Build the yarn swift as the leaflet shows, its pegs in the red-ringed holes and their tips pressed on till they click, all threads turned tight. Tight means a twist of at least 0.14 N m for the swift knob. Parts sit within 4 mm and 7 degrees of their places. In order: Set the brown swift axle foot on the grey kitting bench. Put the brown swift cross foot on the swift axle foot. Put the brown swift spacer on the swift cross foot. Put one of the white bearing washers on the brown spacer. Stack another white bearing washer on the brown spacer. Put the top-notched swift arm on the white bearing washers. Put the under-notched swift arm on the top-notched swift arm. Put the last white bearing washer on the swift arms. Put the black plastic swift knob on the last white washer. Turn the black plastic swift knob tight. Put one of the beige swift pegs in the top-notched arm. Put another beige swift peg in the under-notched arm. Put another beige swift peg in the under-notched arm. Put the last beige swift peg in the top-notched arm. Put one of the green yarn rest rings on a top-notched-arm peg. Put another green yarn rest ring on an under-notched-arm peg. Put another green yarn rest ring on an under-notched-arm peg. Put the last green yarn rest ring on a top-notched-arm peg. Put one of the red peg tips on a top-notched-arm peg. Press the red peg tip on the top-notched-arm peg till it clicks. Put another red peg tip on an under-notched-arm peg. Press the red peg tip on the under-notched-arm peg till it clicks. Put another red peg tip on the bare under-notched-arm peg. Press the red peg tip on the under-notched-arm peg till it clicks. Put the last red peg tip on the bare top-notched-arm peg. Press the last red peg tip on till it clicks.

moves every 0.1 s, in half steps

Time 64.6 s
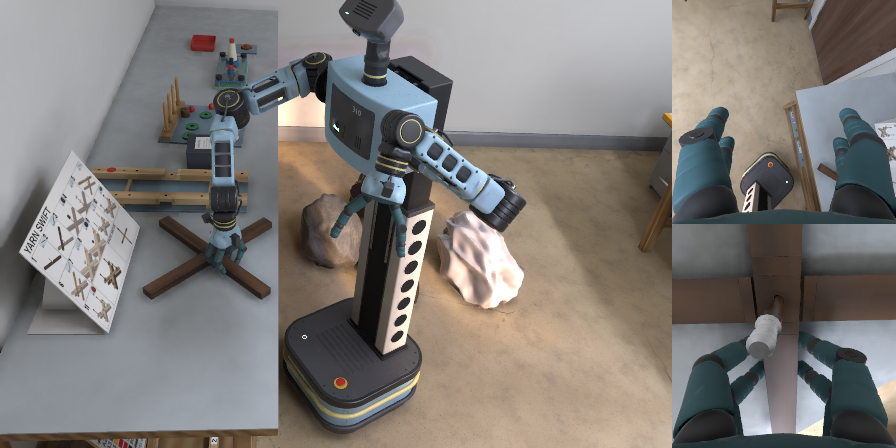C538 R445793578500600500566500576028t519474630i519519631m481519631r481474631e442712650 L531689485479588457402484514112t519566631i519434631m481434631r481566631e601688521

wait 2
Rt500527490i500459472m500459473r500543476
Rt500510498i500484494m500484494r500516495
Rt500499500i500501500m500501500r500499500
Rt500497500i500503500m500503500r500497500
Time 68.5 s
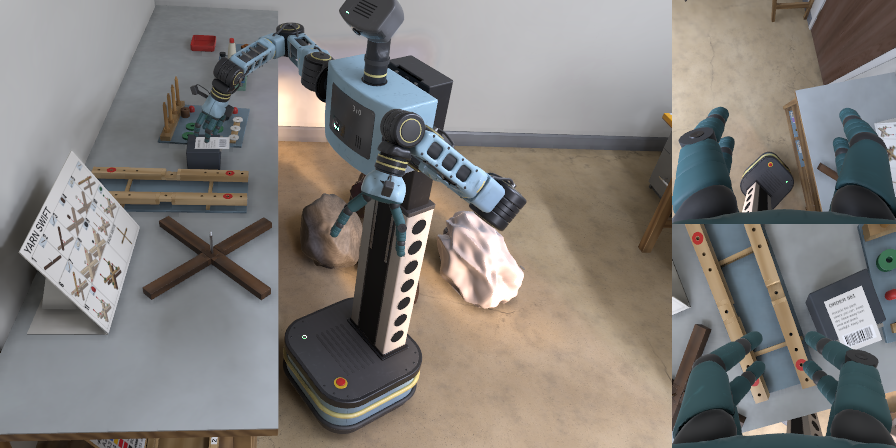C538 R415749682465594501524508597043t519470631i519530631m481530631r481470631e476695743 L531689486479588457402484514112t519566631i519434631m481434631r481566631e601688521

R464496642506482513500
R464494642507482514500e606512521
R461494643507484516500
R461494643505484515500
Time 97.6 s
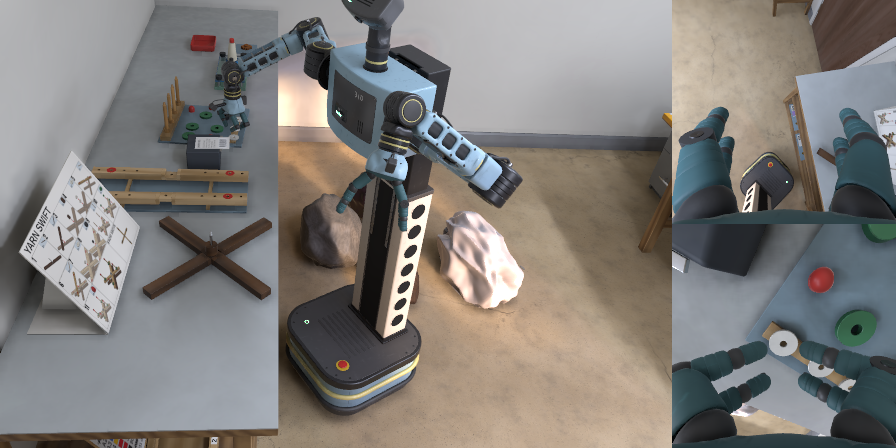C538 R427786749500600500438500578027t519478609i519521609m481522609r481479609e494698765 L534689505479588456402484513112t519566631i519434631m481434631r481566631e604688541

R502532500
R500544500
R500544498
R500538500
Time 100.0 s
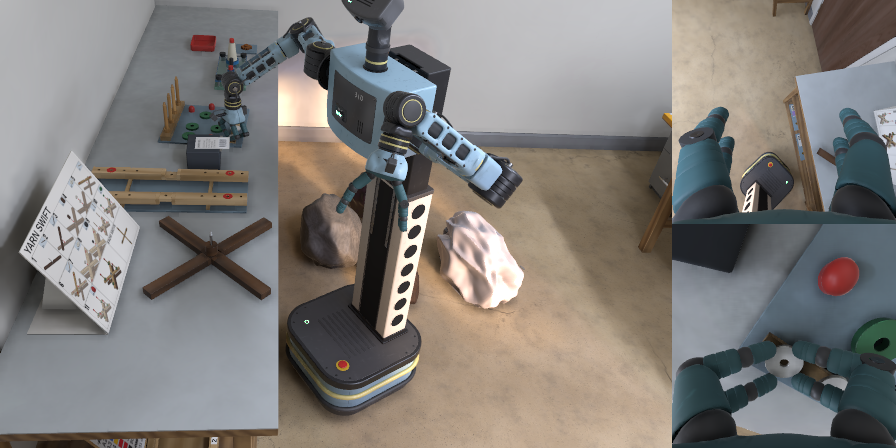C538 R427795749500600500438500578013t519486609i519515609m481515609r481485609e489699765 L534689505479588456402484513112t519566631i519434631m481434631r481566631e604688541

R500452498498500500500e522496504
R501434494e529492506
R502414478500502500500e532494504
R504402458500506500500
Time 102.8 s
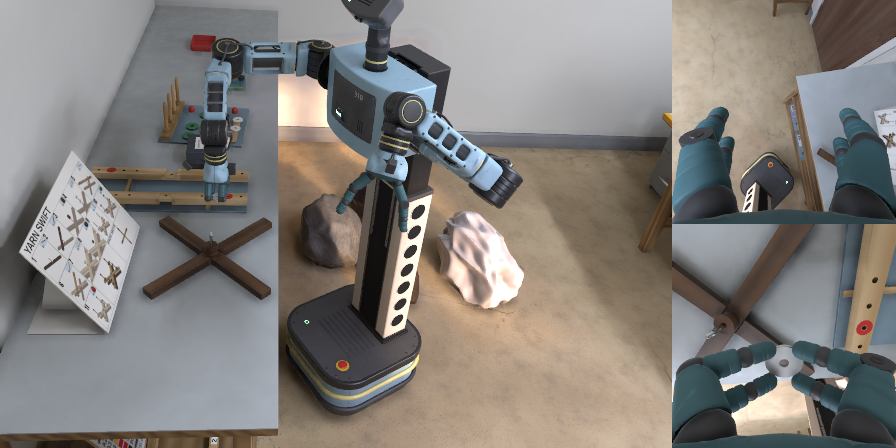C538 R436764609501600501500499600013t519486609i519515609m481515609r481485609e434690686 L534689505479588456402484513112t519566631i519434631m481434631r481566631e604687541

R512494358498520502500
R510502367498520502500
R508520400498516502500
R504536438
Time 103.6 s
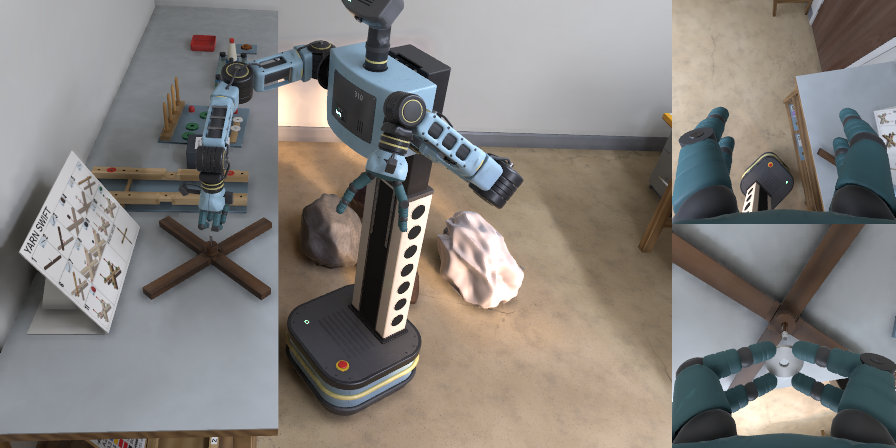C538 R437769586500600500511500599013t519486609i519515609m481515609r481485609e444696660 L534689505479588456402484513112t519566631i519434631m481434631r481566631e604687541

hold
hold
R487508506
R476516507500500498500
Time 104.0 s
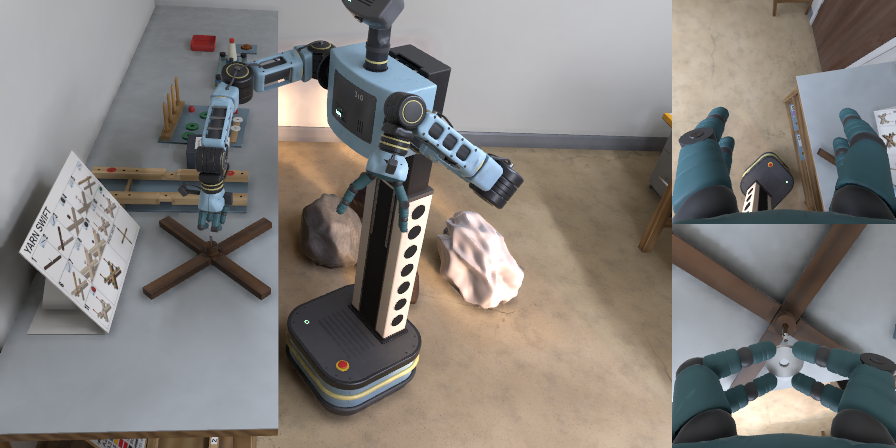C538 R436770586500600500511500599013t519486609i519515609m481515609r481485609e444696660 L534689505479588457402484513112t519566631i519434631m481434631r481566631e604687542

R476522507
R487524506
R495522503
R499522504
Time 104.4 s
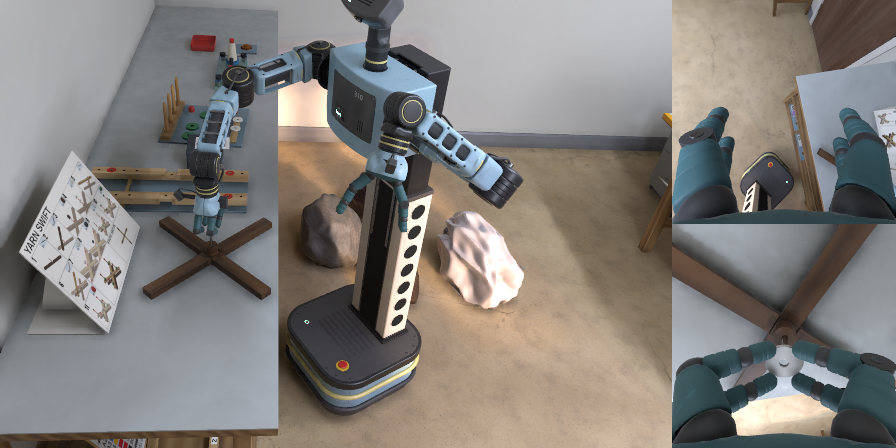C538 R434774586501600501511499599013t519486609i519515609m481515609r481485609e445699659 L534689505479588457402484513112t519566631i519434631m481434631r481566631e604687542

R501522504
R501524504
R500530502
R500536502
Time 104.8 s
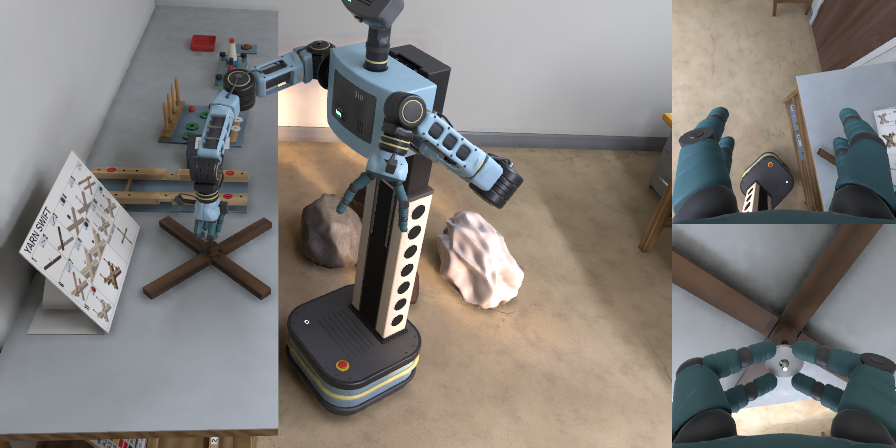C538 R434778586501600501511499599013t519486609i519515609m481515609r481485609e446701659 L534689505479588457402484513112t519566631i519434631m481434631r481566631e604687542

R502546502
R502552502
R501538504
R501520504498500502500
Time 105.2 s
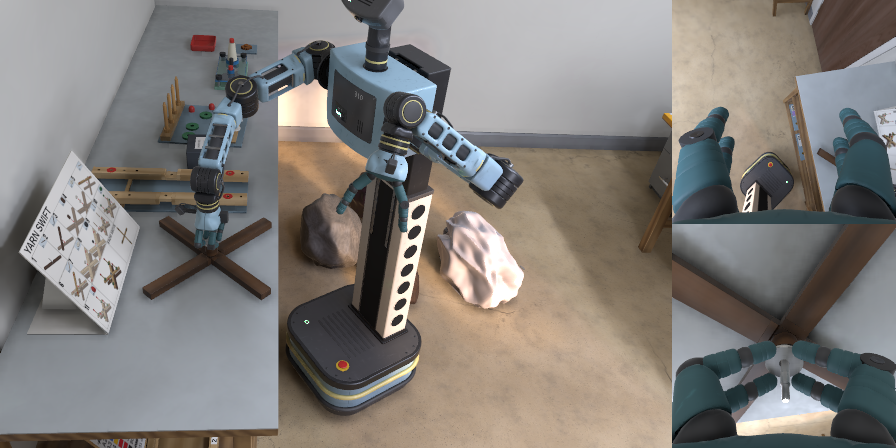C538 R434786586501600501511499599013t519486609i519515609m481515609r481485609e448705657 L534689505479588457402484513112t519566631i519434631m481434631r481566631e604687542

hold
hold
R502500502500500500500
hold
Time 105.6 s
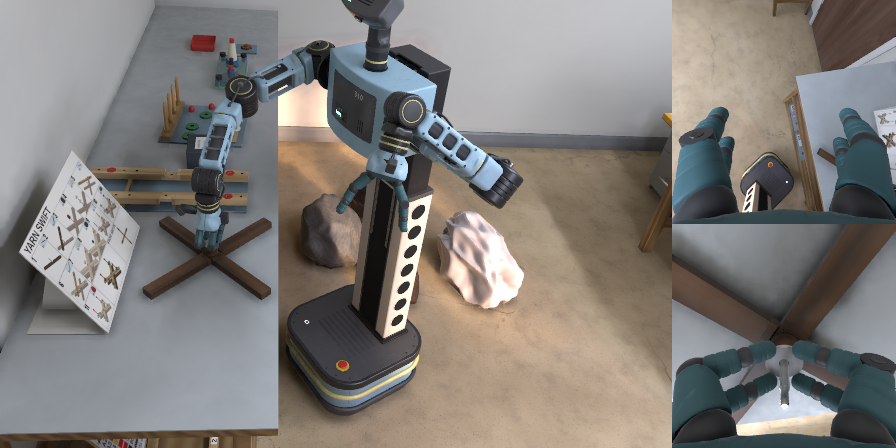C538 R434786586501600500511500599013t519486609i519515609m481515609r481485609e448706657 L534689505479588457402484513112t519566631i519434631m481434631r481566631e604687542

hold
hold
Rt500501500i500498499m500497498r500502499
Rt500499500i500499500m500499500r500499500
Rt500498500i500502500m500502500r500498500
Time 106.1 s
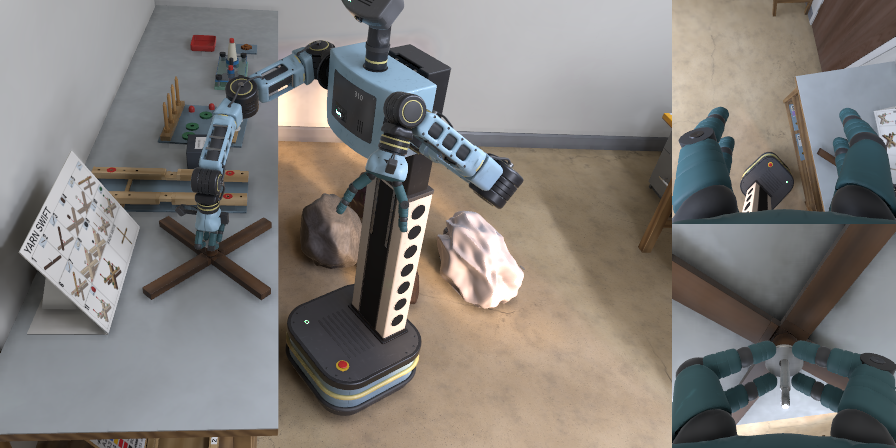C538 R434787586501600500511500599013t519486609i519515609m481515609r481485610e448706657 L534689505479588457402484513112t519566631i519434631m481434631r481566631e604687542

Rt500496500i500505500m500505500r500495500
Rt500494500i500507500m500507500r500493500
hold
Ri500503500
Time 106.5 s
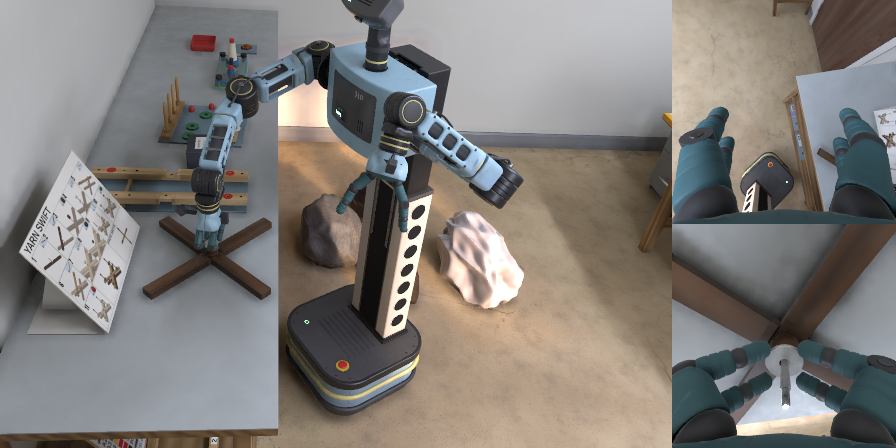C538 R434787586501600500511500599024t519480609i519520609m481520609r481480610e448706657 L534689505479588457402484513112t519566631i519434631m481434631r481566631e604687542

Rt500498500
Rt500499500
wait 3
R499498504
hold
hold
R501466504
R501434504
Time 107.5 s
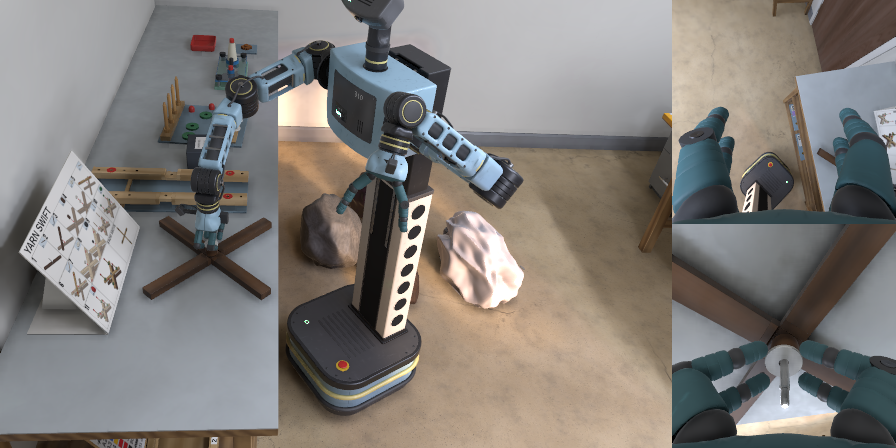C538 R434785586501600500511500599027t519478609i519521609m481522609r481478610e448705657 L534689505479588457402484513112t519566631i519434631m481434631r481566631e604687542

R500398508
R501380516500502500500
R499394549500508500500
R497422585500516498500
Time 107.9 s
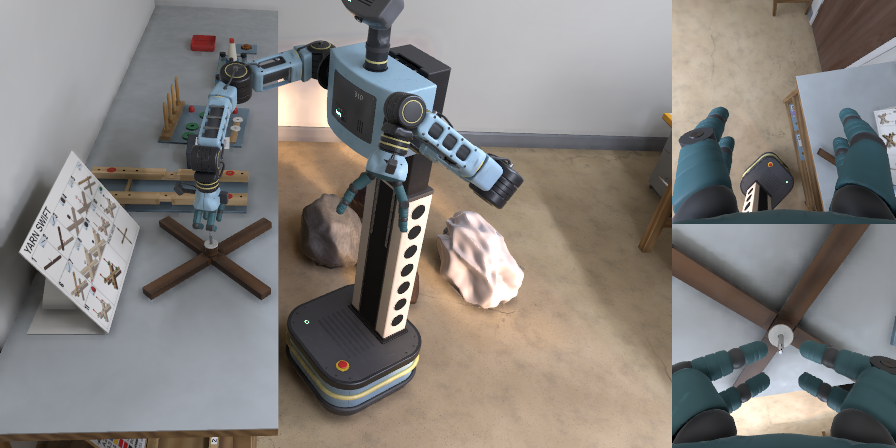C538 R434768588500600500512500599027t519478609i519521609m481522609r481478610e442695663 L534689505479588457402484513112t519566631i519434631m481434631r481566631e604687542

R495460619500522498500
R493488639500526498500
R493504647502528498500e466480632 Le498502500
R495508650502528498500
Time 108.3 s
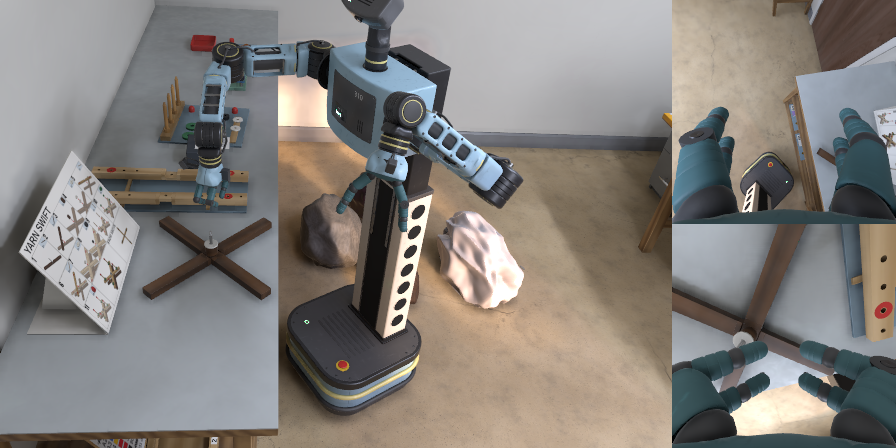C538 R432764609500600499526501597027t519478609i519521609m481522609r481478610e434690684 L534689505479588457402484514112t519566631i519434631m481434631r481566631e604687541

R497510650502528498500
R497512650502528498500
R495512650502528498500
R495512650502528498500
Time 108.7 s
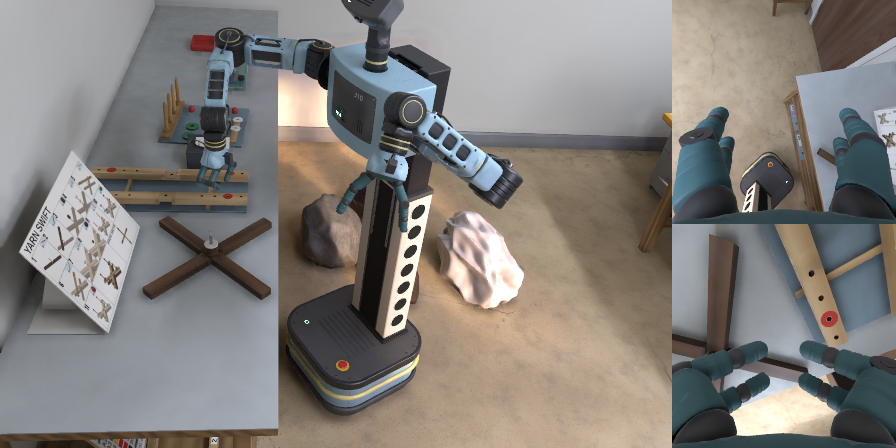C538 R431765633500600499540501591027t519478609i519521609m481522609r481478610e434689707 L534689505479588457402484513112t519566631i519434631m481434631r481566631e604688541

R495512650502528498500
R495514650502528498500
R495514650502528498500
R495512650502528498500
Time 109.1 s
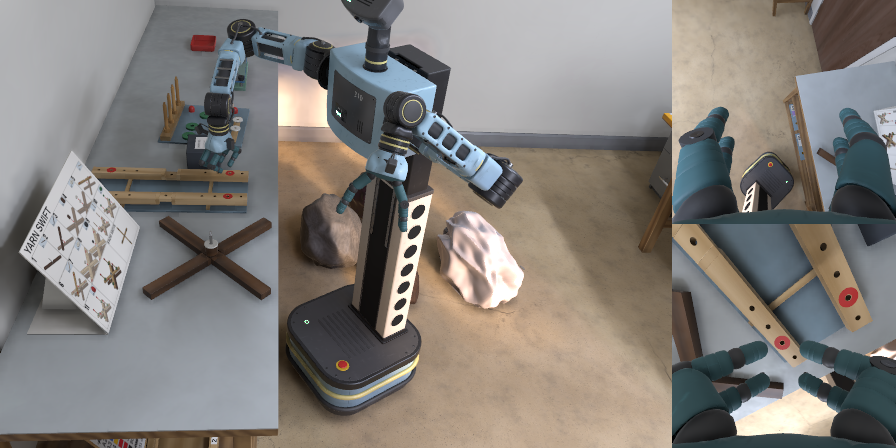C538 R430767657500600499554501584027t519478609i519521609m481522609r481478610e442691730 L534689505479588457402484513112t519566631i519434631m481434631r481566631e604688541

R495512650502528500500
R495512650502528500500
R495512650502528500500
R495512650502528500500e615522586
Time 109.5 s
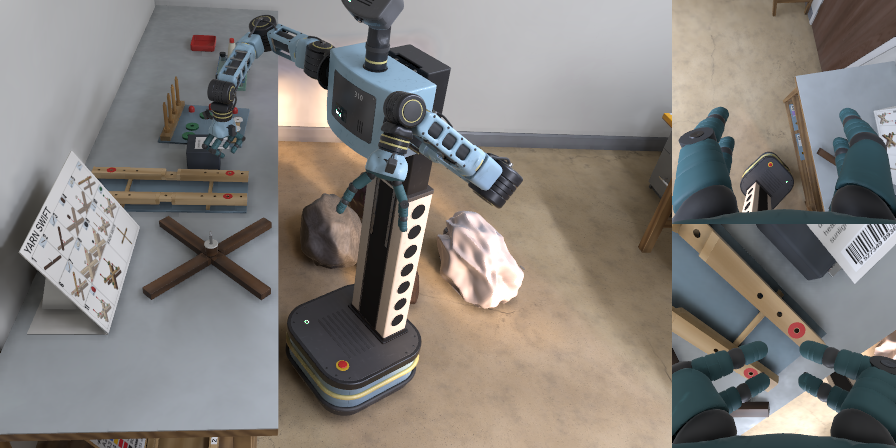C538 R429769681500600499567501574027t519478609i519521609m481522609r481478610e458694750 L534689505479588457402484513112t519566631i519434631m481434631r481566631e604688541

R495514650502528500500
R495514648502528500500
R495512648502528498500
R495512650502528498500e603510537
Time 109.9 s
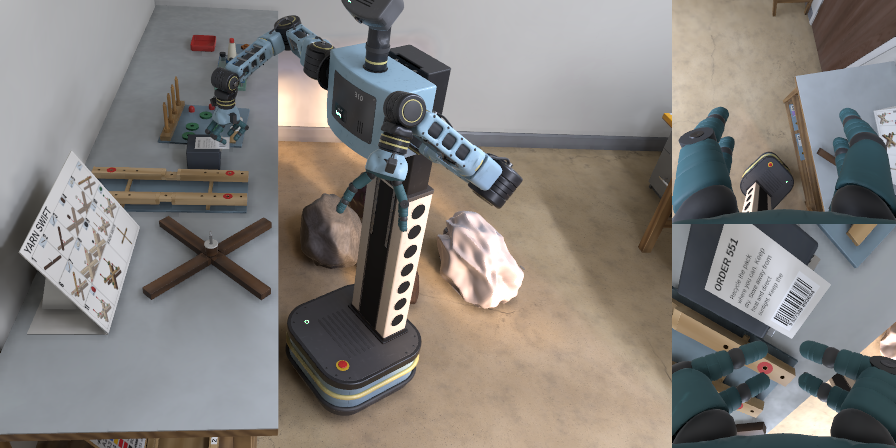C538 R428771705500600499578501563027t519478609i519521609m481522609r481478610e477696761 L534689505479588457402484513112t519566631i519434631m481434631r481566631e604688541

R494512652502528500500e597510527
R496512652502528500500e586508519
R497512650502528500500e571506512
R497512650502528500500e558504507
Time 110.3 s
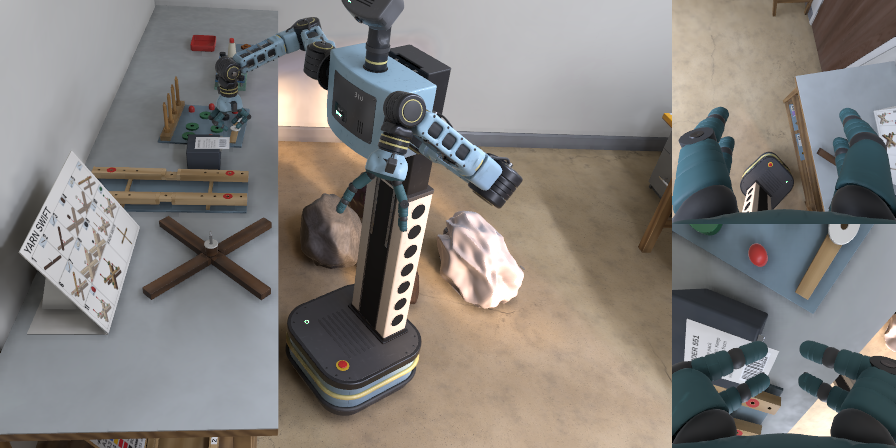C538 R427773729500600499587501550027t519478609i519521609m481522609r481478610e492698765 L534689505479588457402484513112t519566631i519434631m481434631r481566631e604688541

R497512650502528500500e544500505
R495514650502528500500e534502503
R494526642502526500500e516504501
R496544626502524500500e504512499
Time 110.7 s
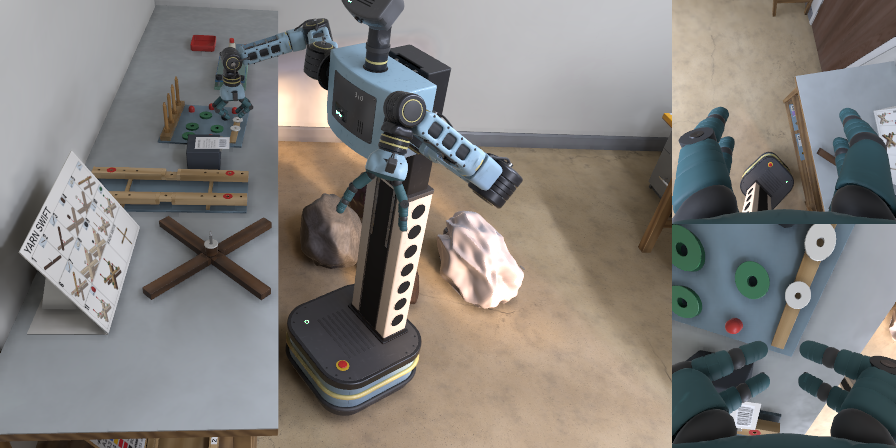C538 R426776753500600499594500535027t519478609i519521609m481522609r481478610e498698766 L534689505479588456402484513112t519566631i519434631m481434631r481566631e604688541

R498558591504518501500
R499560555
R501546527
R502524511
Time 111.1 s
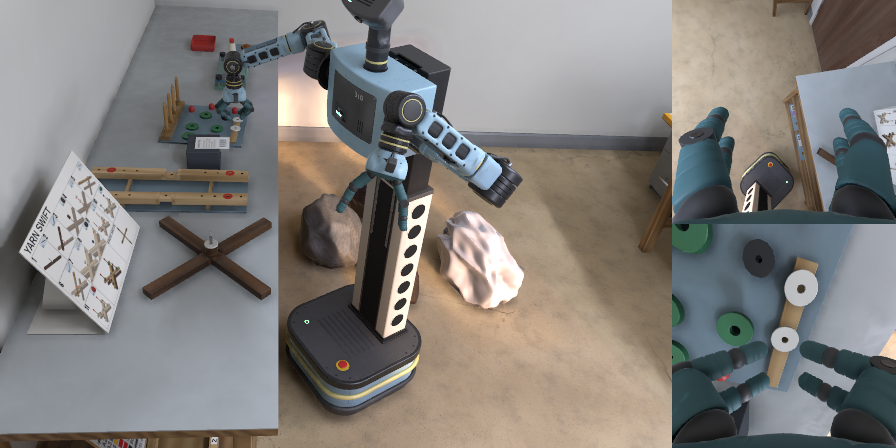C538 R425785765500600500596500528027t519478609i519521609m481522609r481478610e496700765 L534689505479588456402484513112t519566631i519434631m481434631r481566631e604688541

hold
hold
hold
hold
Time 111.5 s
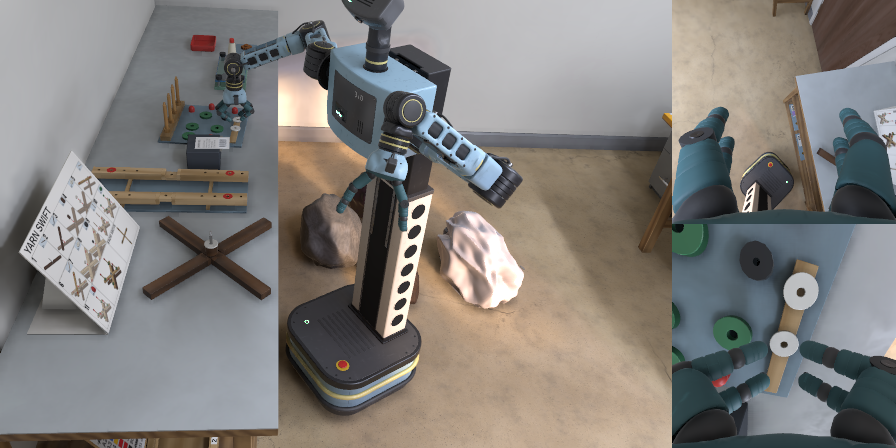C538 R426786766500600500596500528027t519478609i519521609m481522609r481478610e496700765 L534689505479588456402484513112t519566631i519434631m481434631r481566631e604688541

hold
R500500498
hold
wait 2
R502516500
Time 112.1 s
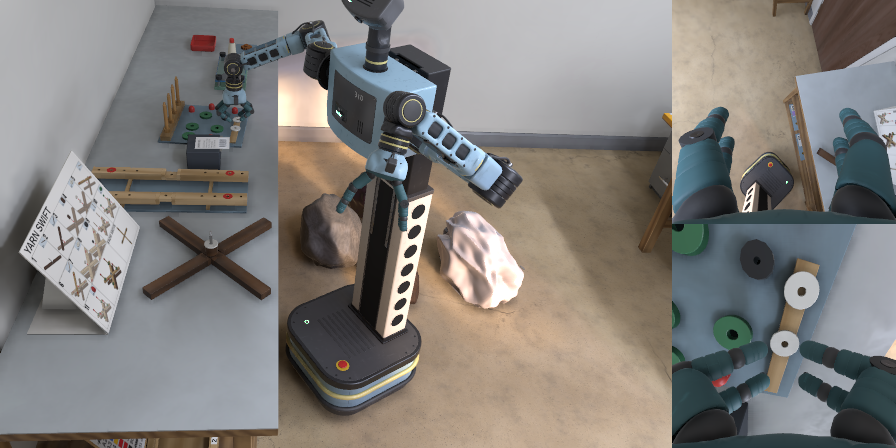C538 R425786765500600500596500528027t519478609i519521609m481522609r481478610e496700765 L534689505479588456402484513112t519566631i519434631m481434631r481566631e604688541

R502534500
R502544500
R502544500e484512497
R502538500e491516496
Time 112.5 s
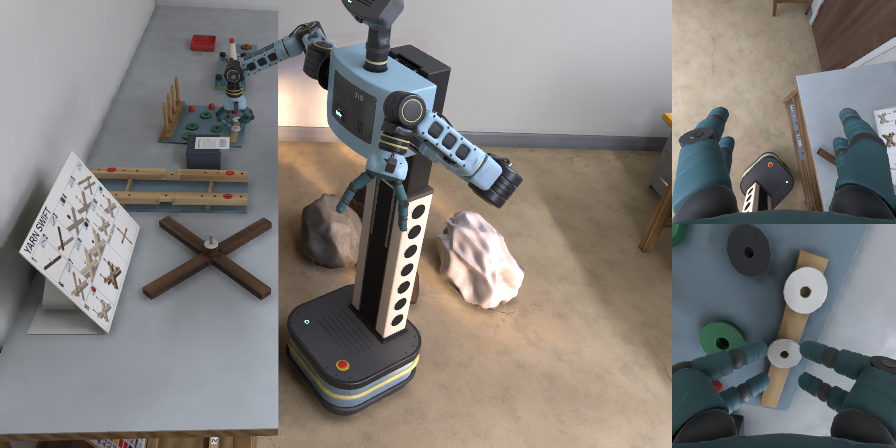C538 R426793765500600500596500528027t519478609i519521609m481522609r481478610e493701765 L534689505479588456402484513112t519566631i519434631m481434631r481566631e604688541

R502528500e495514497
R500516500e492504498
R502508500e496502499
hold
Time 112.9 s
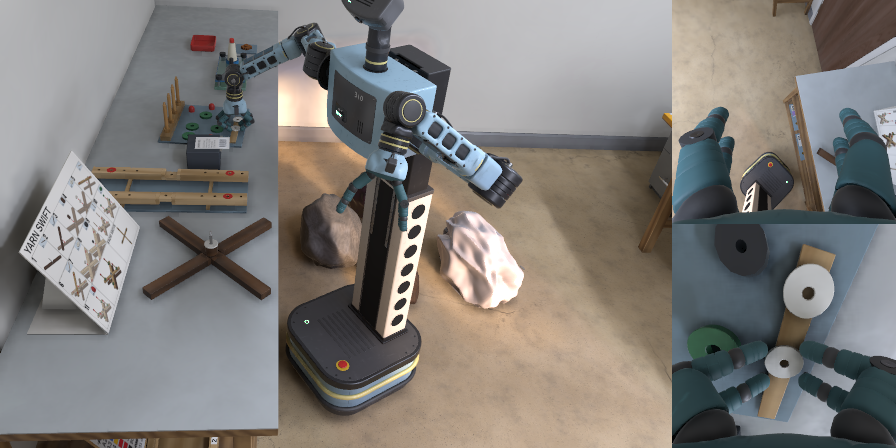C538 R426796765500600500596500528027t519478609i519521609m481522609r481478610e492703765 L534689505479588456402484513112t519566631i519434631m481434631r481566631e604688541

Rt500505500i500495500m500495500r500506500
hold
Rt500505500i500495500m500495500
Rt500505500i500500499m500495500r500500499
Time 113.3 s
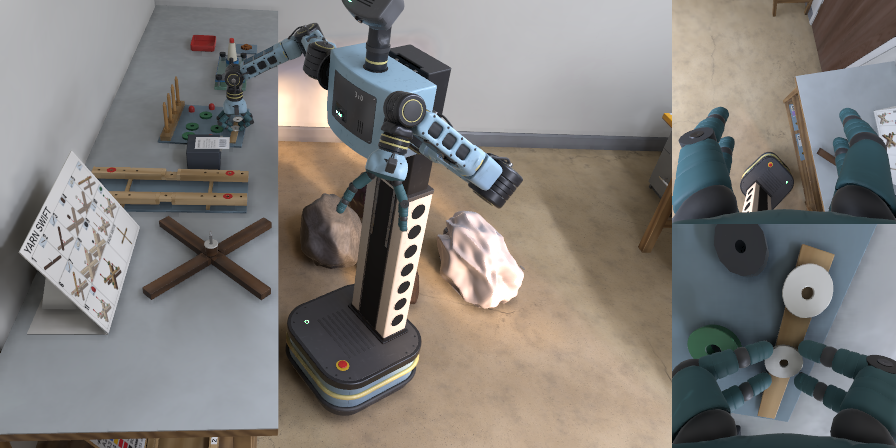C538 R426796765500600500596500528020t519483609i519520611m481517609r481479611e492703765 L534689505479588456402484513112t519566631i519434631m481434631r481566631e604688541

R500502500498500500500t500505500m500495500
Rt500505500m500495500
Rt500505500m500499500
Rt500506499
R502502500t500506499
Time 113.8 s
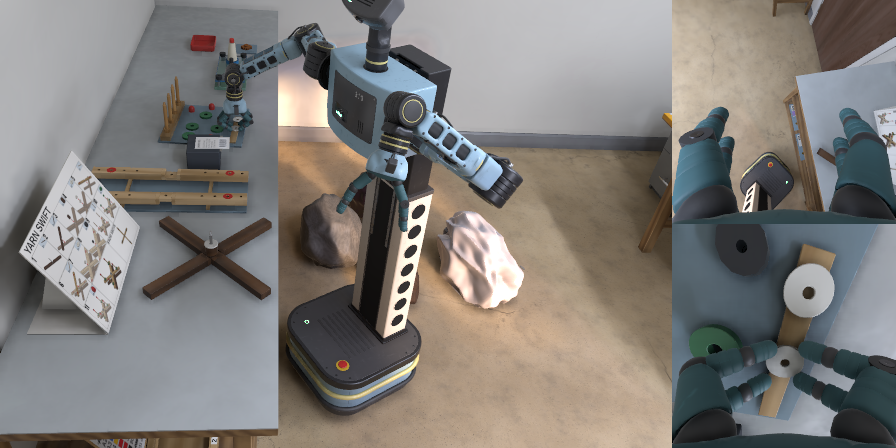C538 R425796765500600500596500528017t519487610i519520609m481517611r481480609e492703765 L534689505479588456402484513112t519566631i519434631m481434631r481566631e604688541

Rt500506499
Rt500506499m500498499
Rt500507498m500498498
Rt500502498i500499500m500497498r500502499
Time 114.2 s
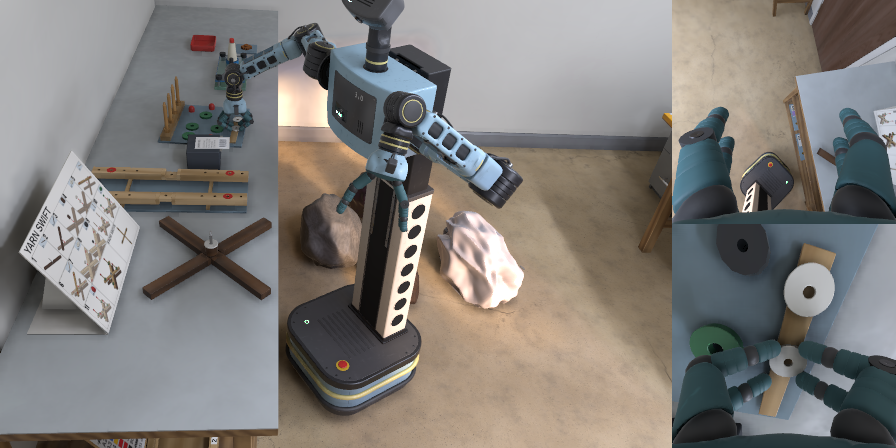C538 R425795765500600500596500528014t519490611i519520609m481520611r481480609e492703765 L534689505479588456402484513112t519566631i519434631m481434631r481566631e604688541

Rt500503496i500496498m500493496r500504498
Rt500504496i500494497m500491495r500506497
hold
hold
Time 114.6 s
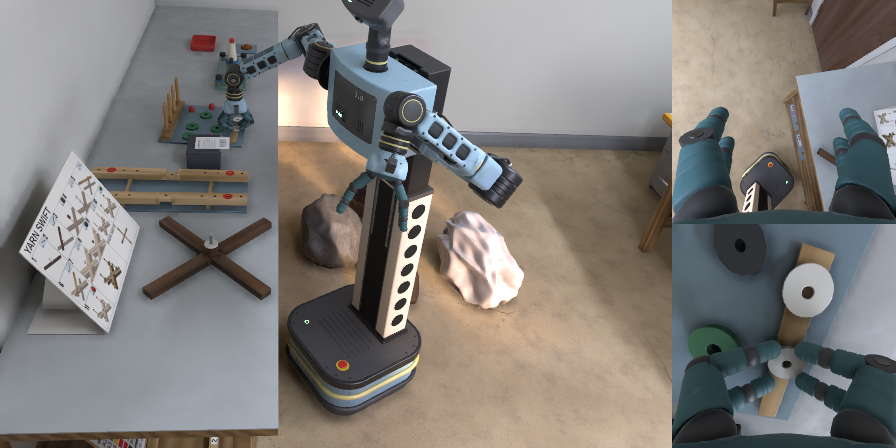C538 R426796765500600499596500528009t519490610i519516607m481519610r481484607e492703765 L534689505479588456402484513112t519566631i519434631m481434631r481566631e604688541

hold
R500490500
R500476500
R500454498
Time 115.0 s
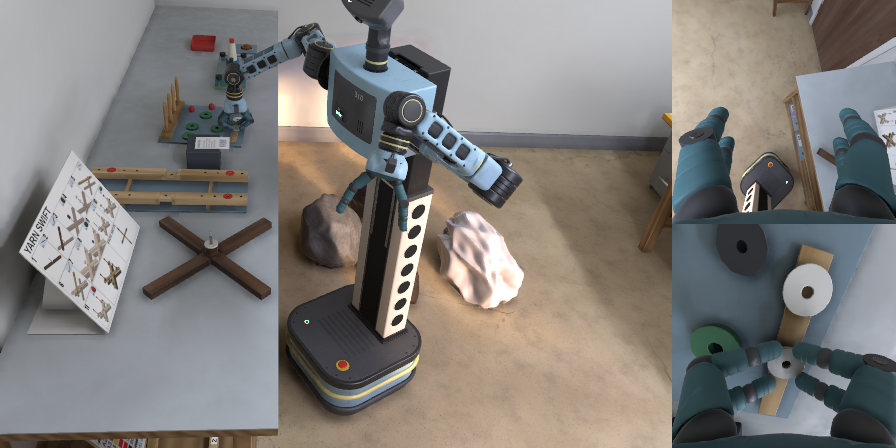C538 R426794765500600500596500528007t519491609i519515606m481519610r481485607e493703765 L534689505479588456402484513112t519566631i519434631m481434631r481566631e604688541

R502434490500498500500
R504418470500494500500e527482505
R507412444500488500500e532486504
R508424410500480500500
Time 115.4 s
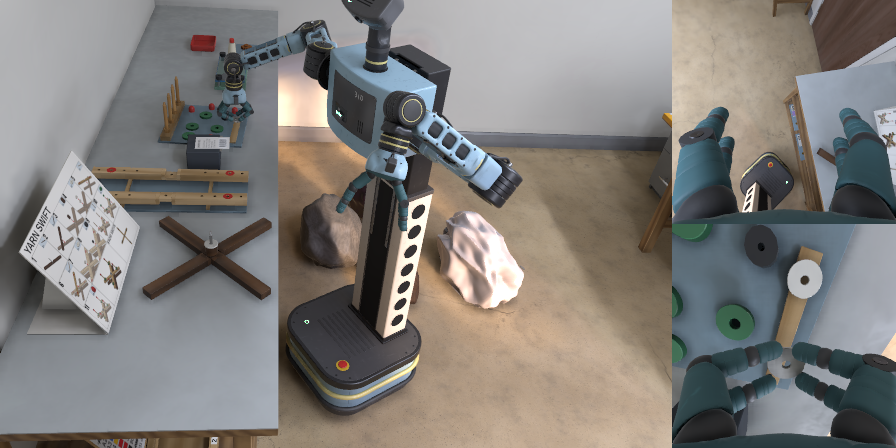C538 R426782761500600500595501530007t519491609i519515606m481519610r481485607e497700766 L534689505479588456402484513112t519566631i519434631m481434631r481566631e604688541

R509446383500474500500
R510466365500470500500e482492498
R510480357500468500500e468496498
R511486353498468498500e452500495
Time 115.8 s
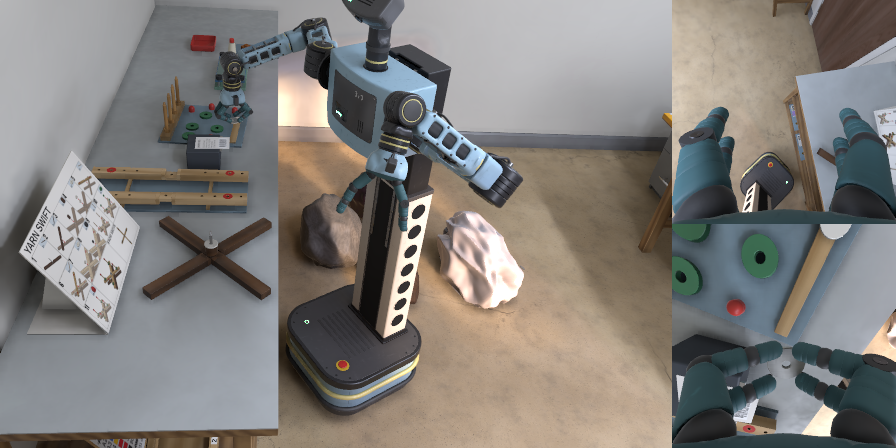C538 R427775741499600501589501545007t519491609i519515606m481519610r481485607e496698766 L534689505479588456402484513112t519566631i519434631m481434631r481566631e604687541

R513488352498468498500e440500492
R513488352498468500500
R513488352498468500500
R513488354498468500500
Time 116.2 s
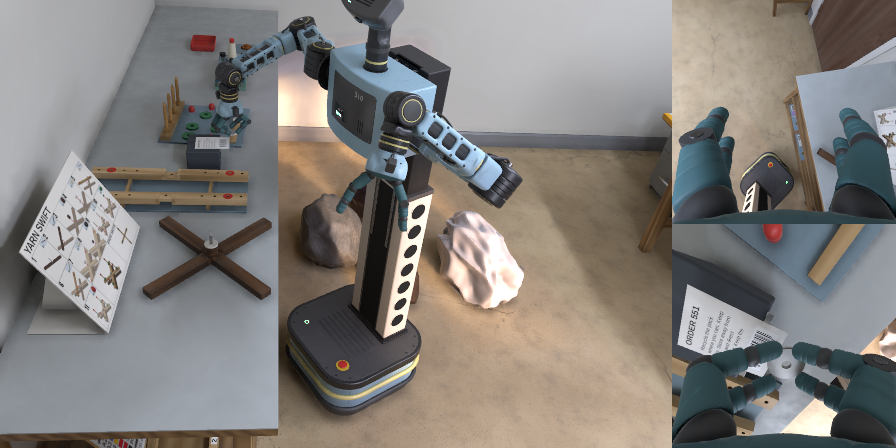C538 R428773716499600501580500560007t519491609i519515606m481519610r481485607e485697764 L534689505479588456402484513112t519566631i519434631m481434631r481566631e604688541

R513488352498468500500
R513488352498468500500
R513488352498468500500
R513488354498466500500
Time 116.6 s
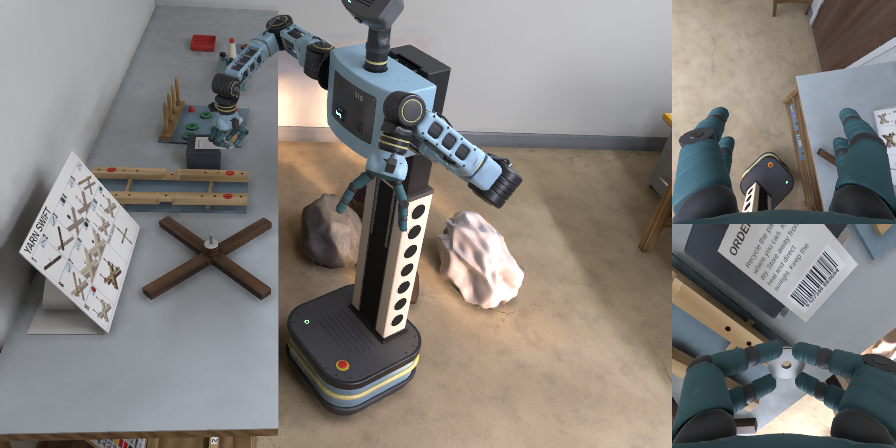C538 R430771692500600501567500574007t519491609i519515606m481519610r481485607e466695756 L534689505479588456402484513112t519566631i519434631m481434631r481566631e604688541

R513488354498466500500
R513488354498468500500e389480392
R513486352498468500500e400478378
R511486353498468500500e412478370
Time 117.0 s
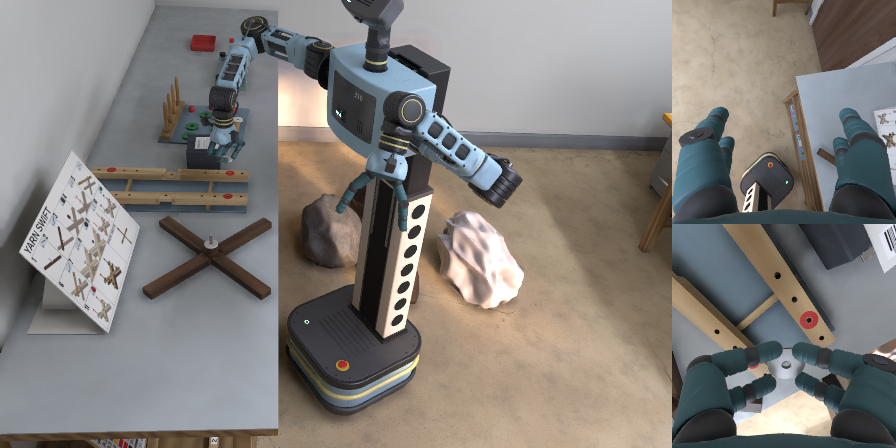C538 R431770671500600501554499584007t519491609i519515606m481519610r481485607e447692739 L534689505479588456402484513112t519566631i519434631m481434631r481566631e604688541

R513488354498468500500e425480363
R513488354498468500500e439482357
R513486354498468500500
R513486352498468500500
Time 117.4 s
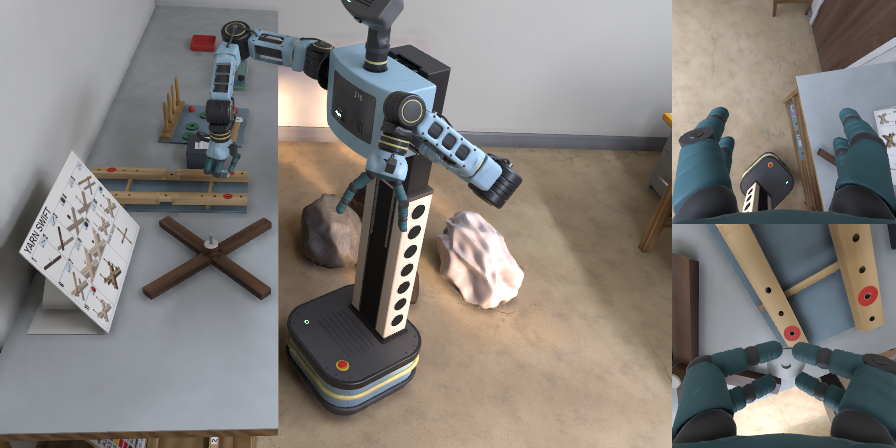C538 R433768644500600501536499593007t519491609i519515606m481519610r481485607e436689716 L534689505479588456402484513112t519566631i519434631m481434631r481566631e604687541

R513486352496468501500
R513488352496468501500
R513486354496468501500
R511486353498468502500
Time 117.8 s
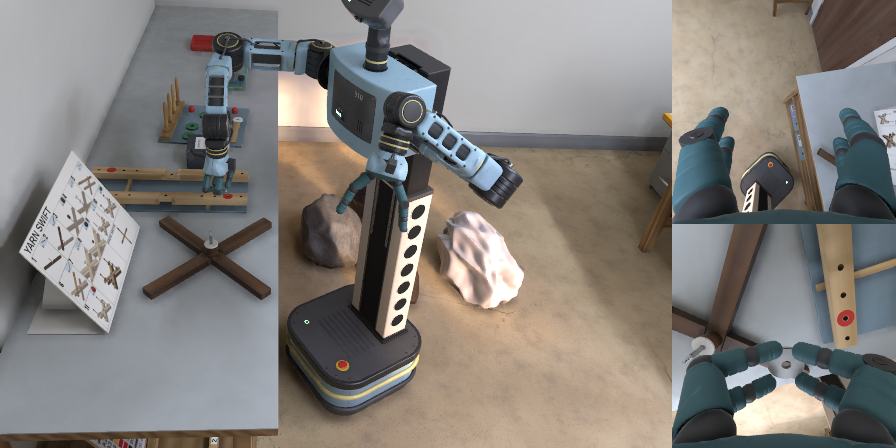C538 R435766619500600501518499598007t519491609i519515606m481519610r481485607e433690693 L534689505479588456402484513112t519566631i519434631m481434631r481566631e604687541

R513488354498468500500
R512490358498468500500
R512498366498470502500
R510516400496478501500
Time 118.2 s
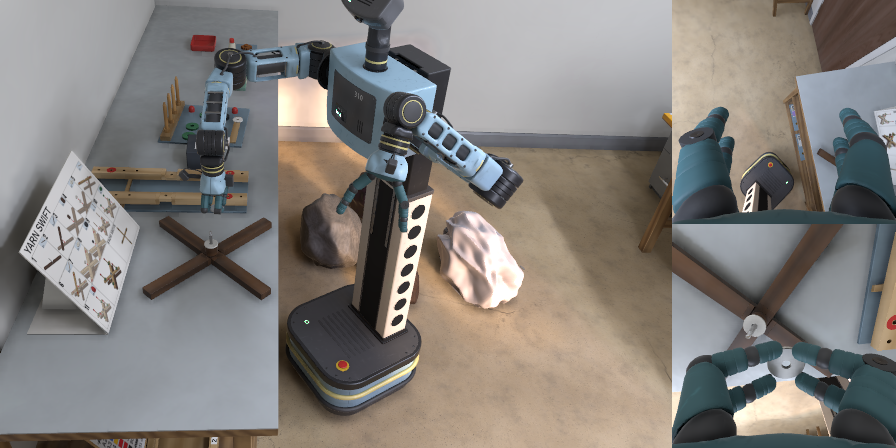C538 R436764595501600501501499600007t519491609i519515606m481519610r481485607e439692670 L534689505479588456402484513112t519566631i519434631m481434631r481566631e604687541

R507534436496486501500
R502532470496492501500
hold
hold
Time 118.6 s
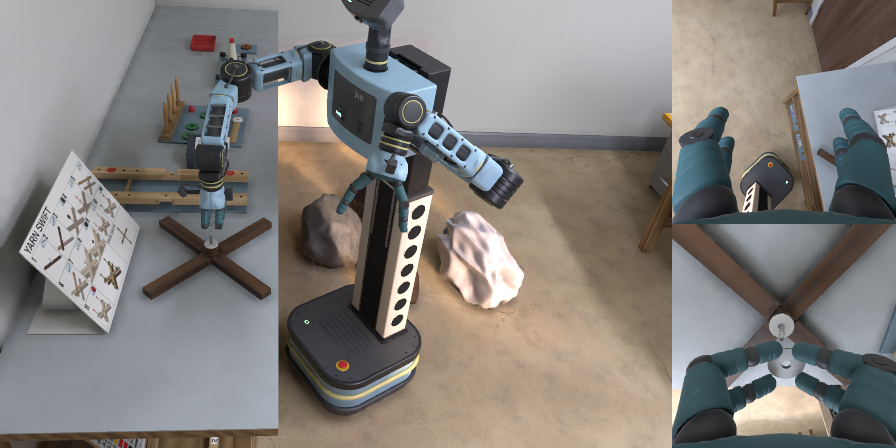C538 R437769587501600500494500600007t519491609i519515606m481519610r481485607e443696662 L534689505479588456402484513112t519566631i519434631m481434631r481566631e604687541

hold
hold
hold
hold
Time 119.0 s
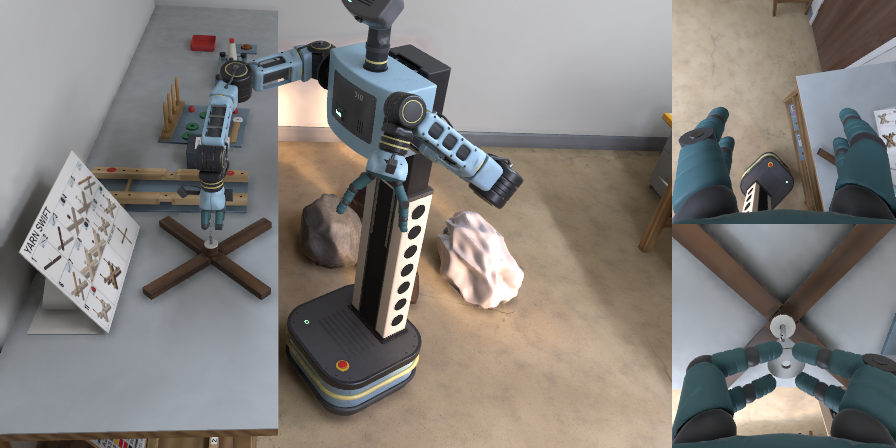C538 R437769587500600500494500600007t519491609i519515606m481519610r481485607e443696662 L534689505479588457402484513112t519566631i519434631m481434631r481566631e604687541

hold
R501498506
hold
hold
hold
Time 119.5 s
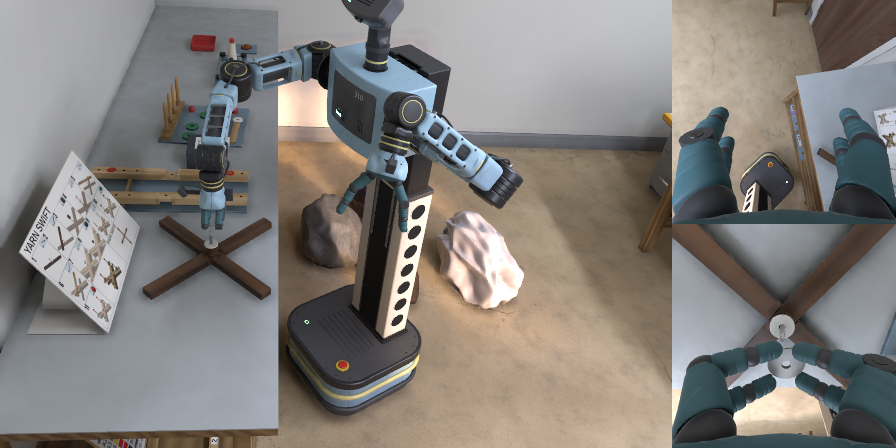C538 R437769587500600499494501600007t519491609i519515606m481519610r481485607e443696662 L534689505479588457402484513112t519566631i519434631m481434631r481566631e604687541

R486508497506500499500
R475516493509500498500
R477522493509500498500
R486522497
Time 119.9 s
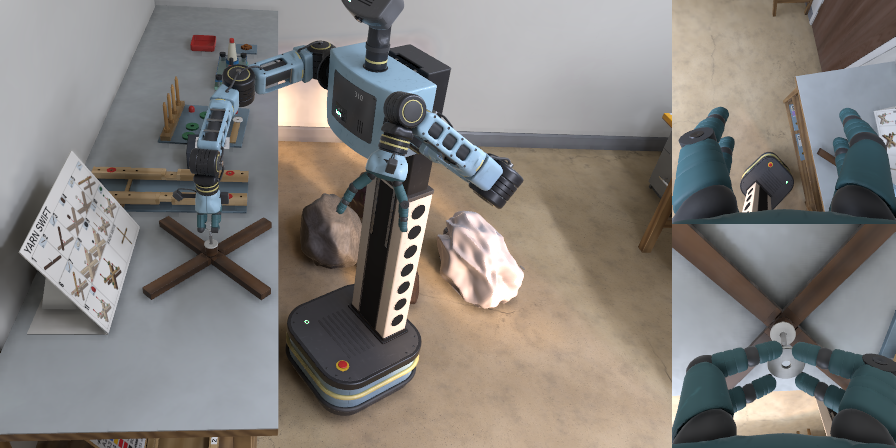C538 R434771586502600503494497600007t519491609i519515606m481519610r481485607e446698658 L534689505479588457402484513112t519566631i519434631m481434631r481566631e604687541

R496522501
R499522504
R501522504
R502522502
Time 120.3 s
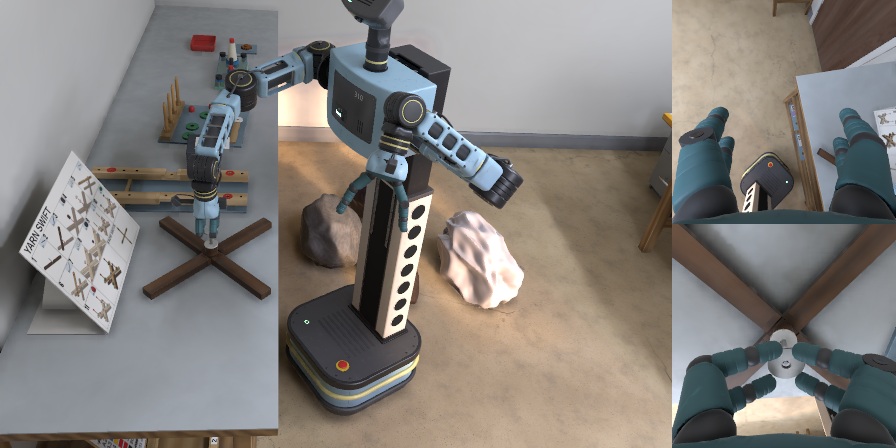C538 R433775586502600504494496600007t519491609i519515606m481519610r481485607e447700656 L534689505479588456402484513112t519566631i519434631m481434631r481566631e604687541

R500526502
R500532502
R499542504
R501546504
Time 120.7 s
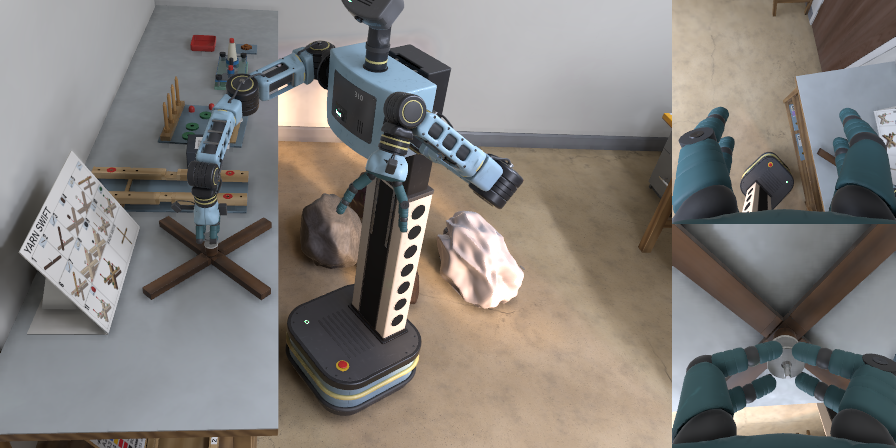C538 R433781586502600504494496600007t519491609i519515606m481519610r481485607e449703655 L534689505479588457402484513112t519566631i519434631m481434631r481566631e604687541

R501536504
hold
hold
hold
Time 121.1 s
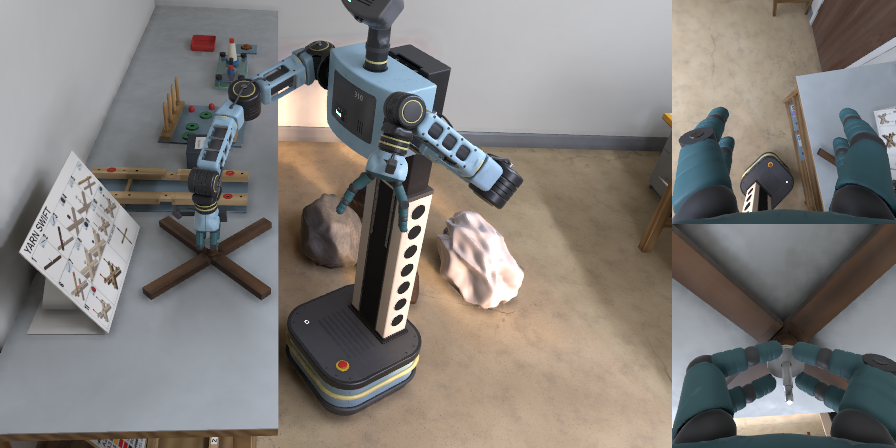C538 R433785586502600504494496600007t519491609i519515606m481519610r481485607e450706654 L534689505479588457402484513112t519566631i519434631m481434631r481566631e604687541

hold
Ri500501500
Rt500499498i500502501m500495497r500499500
Rt500492499i500505502m500499498r500496501
Rt500488500i500506503m500503499r500494502
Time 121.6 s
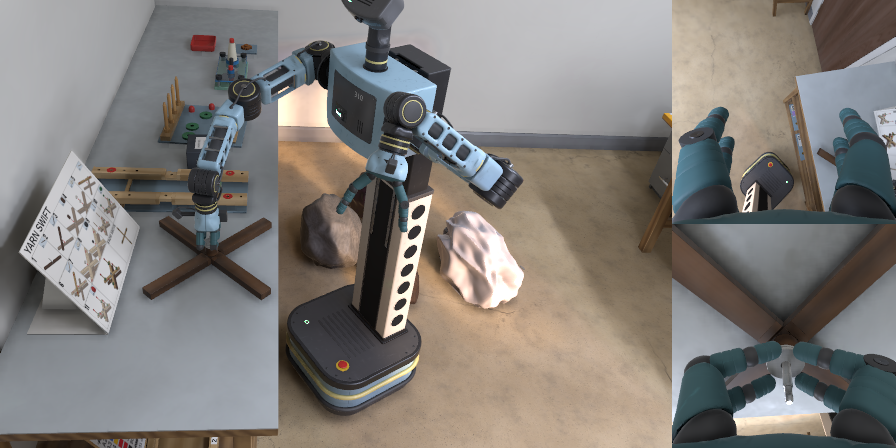C538 R433785586502600504494496600010t519489608i519516607m481518609r481483607e450706654 L534689505479588457402484513112t519566631i519434631m481434631r481566631e604687541

Rt500489501m500504500
hold
hold
Ri500501500
hold
